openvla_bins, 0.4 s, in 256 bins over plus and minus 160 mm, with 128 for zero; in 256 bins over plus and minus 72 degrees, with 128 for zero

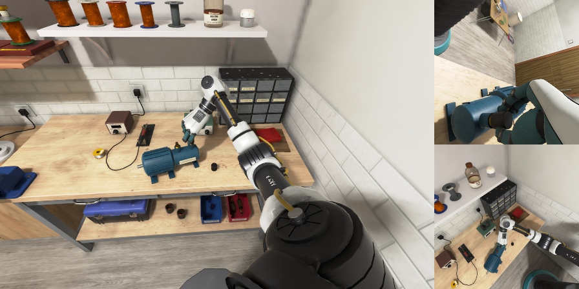R -109 -26 752, -39 52 76, -49 59 -65, 19, tips 14 29 124, 23 65 126, 6 62 125, -10 42 56, -22 42 51. Base. Head -46 42. Camera 1465, 2 -73 -68

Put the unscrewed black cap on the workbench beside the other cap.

129 119 121 128 128 128 11 128 128 128 128 128 128 128 128 128 128 128 128 128 128 128 128 128 128 128 128
